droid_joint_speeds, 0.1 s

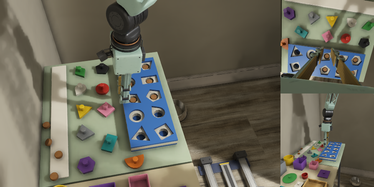R joints 43 40 111 7 25 -49, 586 -487 858, 8 0 -100, 0 -100 0, 34. Torso joints 92. Camera 639 133 1644, -11 -61 -79, -98 19 0

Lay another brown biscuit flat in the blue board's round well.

[-0.18, 0.10, -0.27, 0.20, 0.04, 0.01, 0.81, 0.000]
